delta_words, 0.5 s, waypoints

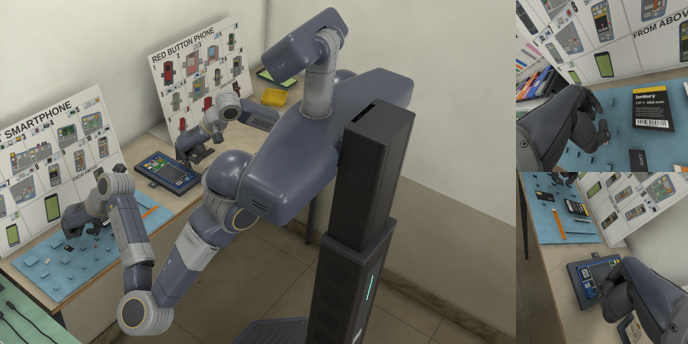R -165 1032 1245, 0 100 0, -100 0 -4, 0, tips 21 44 80, 17 47 124, 6 44 74, -10 40 66, -22 39 60. L -415 1050 979, -3 100 4, 99 3 -12, 4, tips 17 -33 106, 18 -61 108, 7 -44 75, -10 -40 66, -22 -39 60. Base. Camera 1078, 2 64 77, 100 -4 0

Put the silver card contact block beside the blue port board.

R right 0 tipaway 0t500500500i500501500m500500500r500500500l500500500 L left 80 down 6 near 82 tipnear 2 cw 19 tipleft 2t500500500i500500499m500500500l501500500 B500500500
